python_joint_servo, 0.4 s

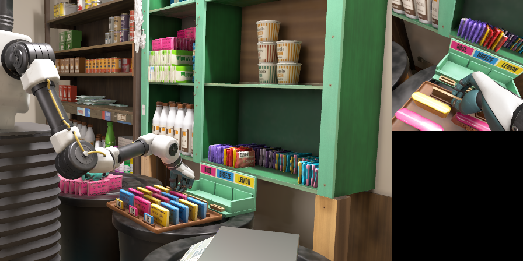R joints 8 28 98 35 -58 21, 508 -339 694, 8 34 -94, 98 -21 0, 5, tips 15 37 125, 24 57 125, 6 58 125, -10 40 66, -21 39 60. Torso joints 263. Base. Camera -635 -1417 1087, 75 65 -11, 66 -75 2
arm.servo_j([0.142, 0.493, 1.708, 0.611, -1.011, 0.375])
arm.gripper.move(0.005)
arm.move_thumb(0.015, 0.037, 0.125)
arm.move_index(0.024, 0.057, 0.125)
arm.move_middle(0.006, 0.058, 0.125)
arm.move_ring(-0.010, 0.040, 0.066)
arm.move_little(-0.021, 0.039, 0.060)
torso.move(0.263)
base.move(0.000, 0.000, 0.000)

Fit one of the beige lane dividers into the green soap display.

arm.servo_j([0.140, 0.486, 1.695, 0.608, -0.995, 0.364])
arm.gripper.move(0.000)
arm.move_thumb(0.016, 0.047, 0.122)
arm.move_index(0.023, 0.053, 0.125)
arm.move_middle(0.006, 0.054, 0.124)
arm.move_ring(-0.010, 0.040, 0.065)
arm.move_little(-0.021, 0.039, 0.059)
